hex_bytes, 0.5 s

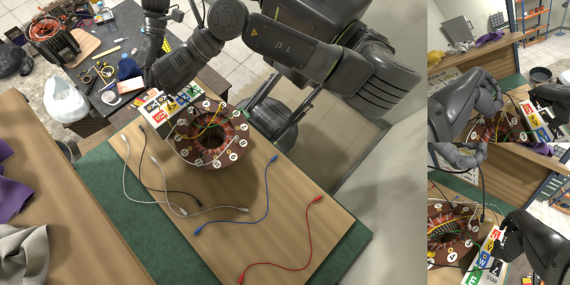R -168 560 430, 27 94 -22, -67 1 -74, 14, tips 17 27 106, 17 67 107, 6 44 74, -10 41 66, -21 39 60. L -136 443 334, -37 91 17, 73 17 66, 0, tips 18 -39 107, 19 -51 108, 7 -45 63, -10 -43 56, -22 -42 51. Base. Camera 832, -2 93 37, 100 2 0

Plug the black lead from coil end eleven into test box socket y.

8A09B6850B327DE59DDB28008008008008008008008008008008008008008008007FD7FD802800800800FFF800800800800800800800800800800800800800800800800800800
